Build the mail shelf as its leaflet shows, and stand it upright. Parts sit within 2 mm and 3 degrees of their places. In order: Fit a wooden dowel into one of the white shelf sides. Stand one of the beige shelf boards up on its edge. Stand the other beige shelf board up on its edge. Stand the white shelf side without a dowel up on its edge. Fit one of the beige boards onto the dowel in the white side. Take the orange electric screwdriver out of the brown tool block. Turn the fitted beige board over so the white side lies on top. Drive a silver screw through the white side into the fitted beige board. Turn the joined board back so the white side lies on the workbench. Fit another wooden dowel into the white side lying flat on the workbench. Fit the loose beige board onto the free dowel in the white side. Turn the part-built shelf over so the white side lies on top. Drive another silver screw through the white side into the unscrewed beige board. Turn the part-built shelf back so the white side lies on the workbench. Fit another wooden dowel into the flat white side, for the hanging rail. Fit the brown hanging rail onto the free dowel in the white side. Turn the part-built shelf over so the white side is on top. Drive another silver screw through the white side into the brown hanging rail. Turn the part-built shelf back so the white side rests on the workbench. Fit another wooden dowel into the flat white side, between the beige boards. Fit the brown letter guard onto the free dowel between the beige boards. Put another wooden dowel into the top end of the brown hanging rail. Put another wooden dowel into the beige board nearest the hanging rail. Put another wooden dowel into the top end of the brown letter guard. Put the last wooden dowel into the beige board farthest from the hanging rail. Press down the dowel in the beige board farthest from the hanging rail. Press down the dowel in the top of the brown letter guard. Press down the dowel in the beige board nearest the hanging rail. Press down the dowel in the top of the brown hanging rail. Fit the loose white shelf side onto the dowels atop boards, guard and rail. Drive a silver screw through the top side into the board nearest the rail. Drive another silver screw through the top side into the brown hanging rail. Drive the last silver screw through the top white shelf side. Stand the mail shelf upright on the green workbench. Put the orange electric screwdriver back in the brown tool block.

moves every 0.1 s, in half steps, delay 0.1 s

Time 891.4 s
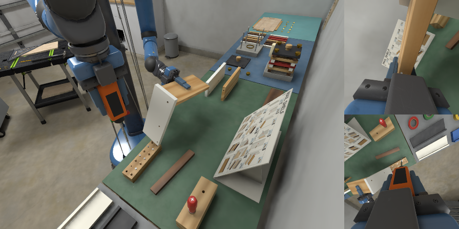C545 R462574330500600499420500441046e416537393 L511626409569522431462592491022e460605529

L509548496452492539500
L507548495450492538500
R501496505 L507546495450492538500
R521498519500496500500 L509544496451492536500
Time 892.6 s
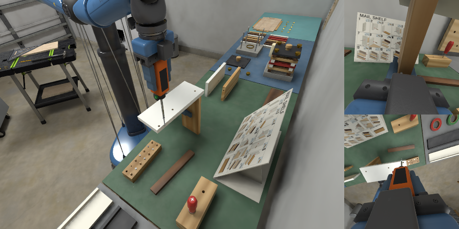C545 R490575356499600500435500424046e431535407 L518657405572500431431502428022e462609509

R569496596500480500500
R565496598500480500500 L498504503498500503500
R563498599501480498500 L500504504
R560498600501480498500
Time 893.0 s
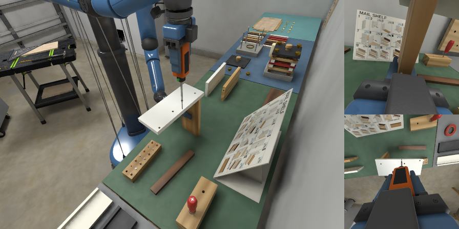C545 R506575377500600500448500415046e439534418 L517659405572499431431502428022e463609507

R554496599500480500500
R539494583500484500500
R527496560501490498500
R514498531501494498500
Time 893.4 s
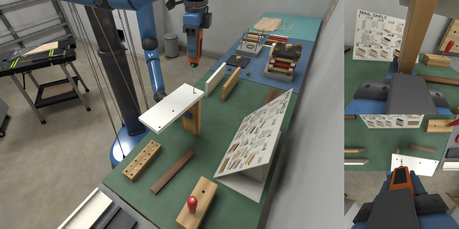C545 R517575398500600500461500408046e445532429 L518659405572499431431501428022e463609507

R504498509
hold
R498496499
hold
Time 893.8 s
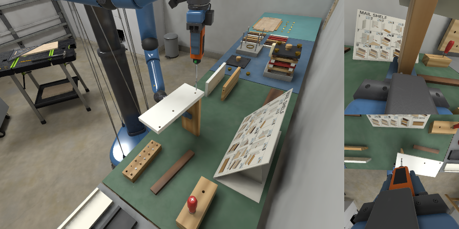C545 R519575402501600500463501407046e446532431 L518659405572499431431501428022e463609507

R499502502
R496506502
R496508502
R496508500
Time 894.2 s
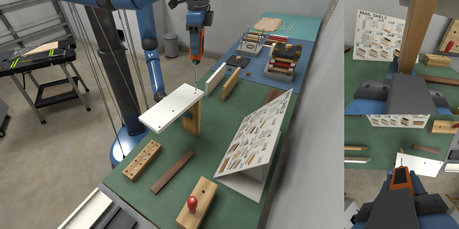C545 R519576403501600500463501407046e446534431 L517658405572499431431501428022e463609507

R497508501
R500508500
R500508500
R500508500
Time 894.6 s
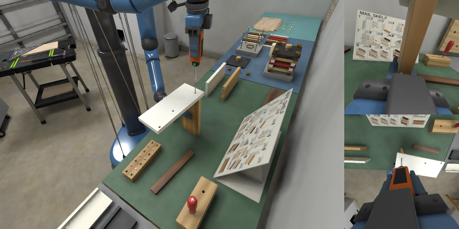C545 R519578403501600500463501407046e446536432 L517658405572499431431501428022e463609507

R500508500
R500508500
R500508500
R500510500
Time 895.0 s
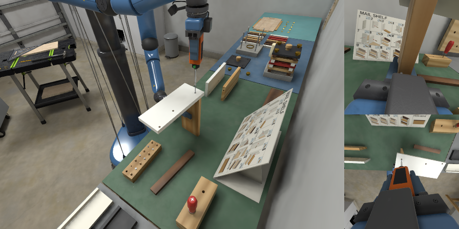C545 R519581403501600500463501407046e445538432 L517658405572499431431501428022e463609507

R499510502
R499508502
R500508500
R500508500
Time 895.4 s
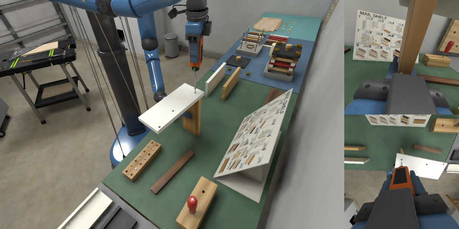C545 R519583403501600500463501407046e445539432 L517658405572498431431501428022e463609507

R500510500
R500498500 L500500500500500500500
hold
R501498498
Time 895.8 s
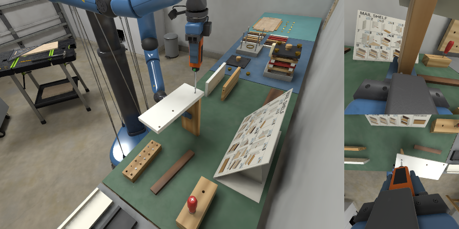C545 R519583403501600500463501407046e445539432 L517658405572498431431501428022e463609506

hold
hold
hold
hold
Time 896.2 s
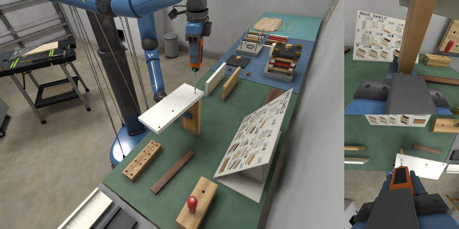C545 R519583403501600500463500407046e445539432 L517658405572498431431502428022e463609506

R500502500
R500508500
R500514500
R500520500
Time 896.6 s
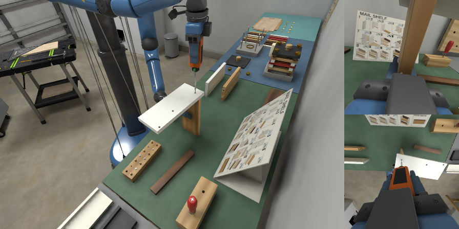C545 R519583403501600500463500407046e445539432 L517658405572498431431502428022e463609506

R500526500
R500532500
R497538501
R497540501
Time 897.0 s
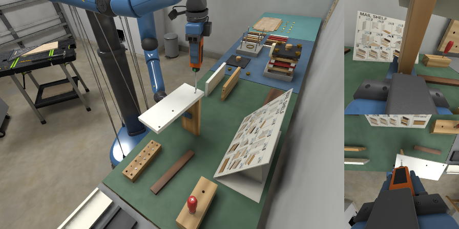C545 R519584403502600500463500407046e445538432 L517658405572497431431502428022e463609506

R498542499
R499544497
R499544497
R501544498
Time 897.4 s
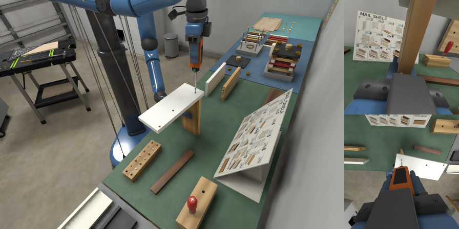C545 R519584403501600500464500407046e445538432 L517658405572497431431501428022e463609506

R501544498
R501544498
R501544498
R499544497
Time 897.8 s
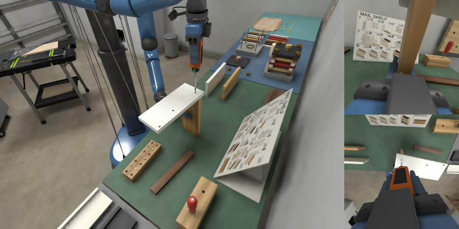C545 R519584403501600500464500407046e445538432 L517658405572497431431501428022e463609506

R499544497
hold
R501544498
hold
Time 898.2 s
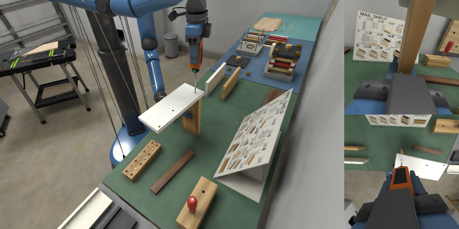C545 R518585403501600500464500407046e445538432 L517658405572497431431501428022e463609506

hold
R501544498
hold
R500544496
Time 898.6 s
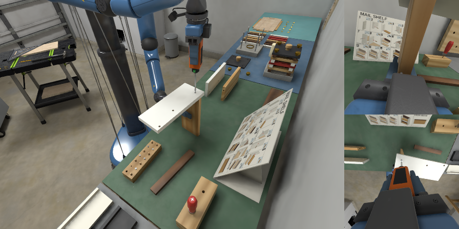C545 R519585403501600500464500407046e445538432 L517658405572497431431501428022e463609506

R500544496
R501544498
R501544498
R501544498
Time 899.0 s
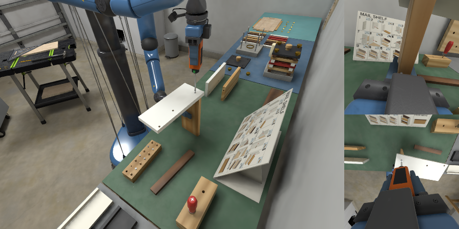C545 R518585403501600500464500407046e445538432 L517658405572497431431501428022e463609506

hold
R501546498
hold
hold
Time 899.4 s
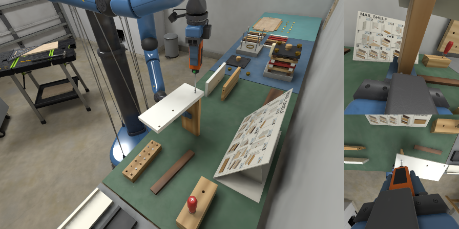C545 R519586403501600500464500407046e445538432 L517658405572497431431501428022e463609506

hold
hold
R500544496
hold
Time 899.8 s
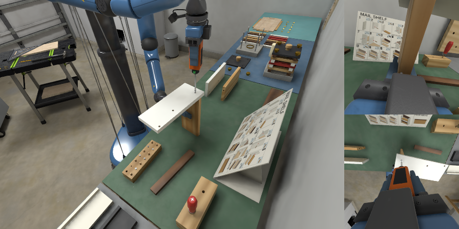C545 R519586403501600500464500407046e445539432 L517658405572497431431501428022e463609506

R499544497
R501544498
R501544498
R501544498
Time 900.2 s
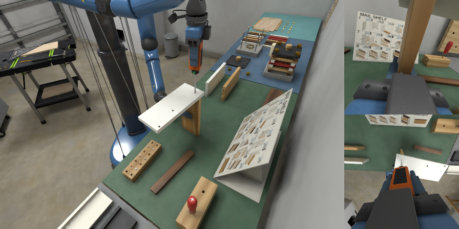C545 R518587403501600500464500407046e445539432 L517658405572497431431502428022e463609506

hold
R501544498
hold
R499544497
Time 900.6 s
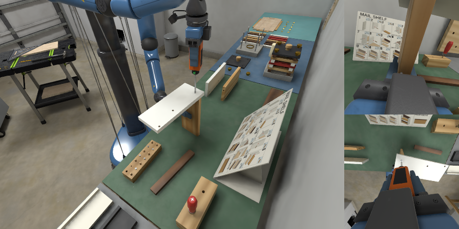C545 R519587403501600500464500407046e445539432 L517658405572497431431501428022e463609506

hold
R502544497
R501544498
R501544498
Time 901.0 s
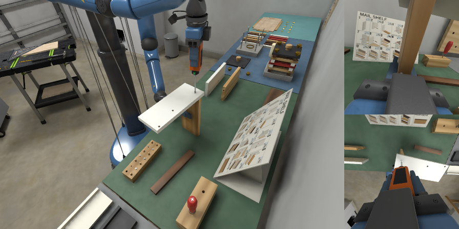C545 R519587403501600500465500406046e445539432 L517658405572497431431502428022e463609506

hold
hold
R501544498
hold
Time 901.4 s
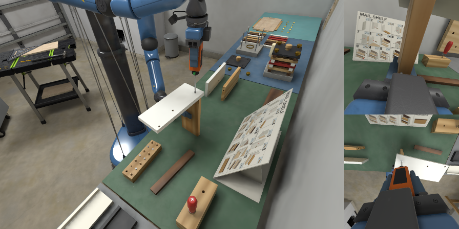C545 R519587403501600500465500406046e445539432 L517658405572497431431501428022e463609506

R499544497
hold
R502544497
hold
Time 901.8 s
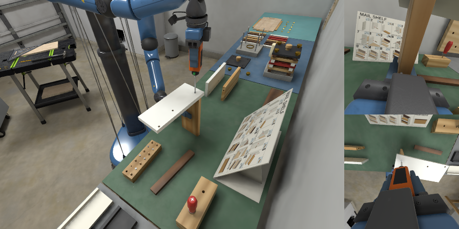C545 R518588403501600500465500406046e445540432 L517658405572497430430502428022e463609506

R501544498
hold
hold
hold
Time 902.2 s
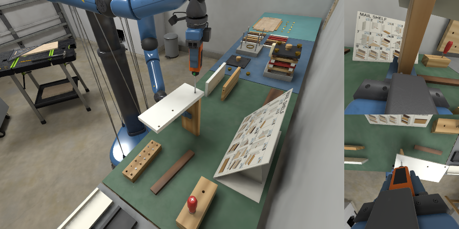C545 R519588403501600500465500406046e445539432 L517658405572497430430502428022e463609506

R501544498
hold
hold
R502544497
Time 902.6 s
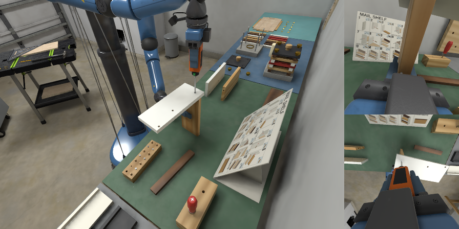C545 R519588403501600500465500406046e445539432 L517658405572497430430502428022e463609506

hold
hold
hold
R501542498
